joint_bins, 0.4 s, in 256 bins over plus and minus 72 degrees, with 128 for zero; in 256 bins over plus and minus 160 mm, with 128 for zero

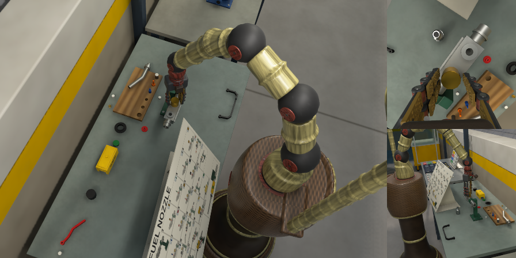R joints 31 27 35 86 0 32 -155, 526 -292 217, -1 0 -100, 83 56 0, 47. Torso joints 424. Base. Camera 374 526 1556, 2 -46 -89, -97 -23 9

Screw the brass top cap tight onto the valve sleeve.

128 127 128 129 129 127 114 52 128 128 128 128
